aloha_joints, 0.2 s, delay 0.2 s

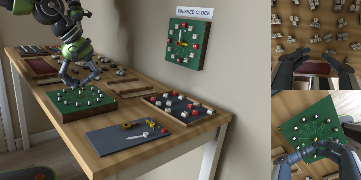R joints -9 -26 102 -16 -37 -155, 343 -195 884, 2 2 -100, -99 11 -2, 3, tips 0 -12 130, 12 10 131, -12 6 129. L joints 21 -13 106 40 -96 87, 378 261 962, 0 0 -100, 26 -97 0, 29, tips 0 24 145, 12 -23 147, -12 -23 147. Torso joints 837. Base. Camera 285 -836 1129, 33 87 -37, 94 -33 6
[0.371, -0.218, 1.843, 0.699, -1.682, 1.522, 0.23, 0.000, 0.024, 0.145, 0.012, -0.023, 0.147, -0.012, -0.023, 0.147, -0.161, -0.459, 1.782, -0.276, -0.641, -2.698, 0.02, 0.000, -0.012, 0.130, 0.012, 0.010, 0.131, -0.012, 0.006, 0.129, 0.837, 0.000, 0.000, 0.000]

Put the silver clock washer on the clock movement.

[0.371, -0.219, 1.843, 0.699, -1.682, 1.521, 0.11, 0.000, 0.016, 0.145, 0.012, -0.015, 0.147, -0.012, -0.015, 0.147, -0.160, -0.440, 1.707, -0.298, -0.586, -2.672, 0.00, 0.000, -0.008, 0.127, 0.012, 0.005, 0.129, -0.012, 0.006, 0.129, 0.838, 0.000, 0.000, 0.000]
